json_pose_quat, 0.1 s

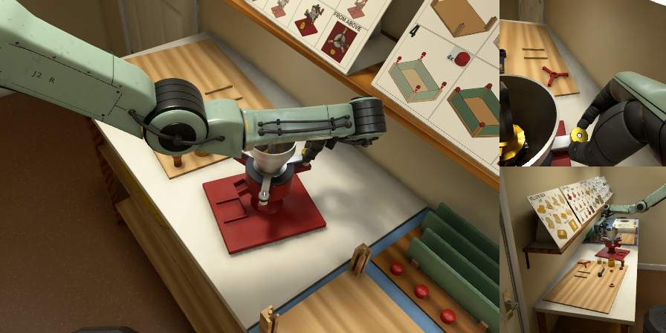R 597 -389 171, -8 30 -95, 96 26 0, 9, tips 20 36 149, 21 76 150, 8 52 89, -13 49 79. Base. Camera -153 -598 885, 63 31 -71, 46 -88 3
{"arm": {"position": [0.597, -0.389, 0.171], "rotation": [0.124, -0.599, -0.785, -0.096], "gripper": 0.009, "thumb": [0.020, 0.036, 0.149], "index": [0.021, 0.076, 0.150], "middle": [0.008, 0.052, 0.089], "ring": [-0.013, 0.049, 0.079]}, "base": [0.000, 0.000, 0.000]}

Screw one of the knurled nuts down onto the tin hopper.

{"arm": {"position": [0.596, -0.389, 0.171], "gripper": 0.000, "thumb": [0.022, 0.055, 0.143], "index": [0.024, 0.057, 0.143], "middle": [0.008, 0.052, 0.086], "ring": [-0.013, 0.049, 0.075]}}
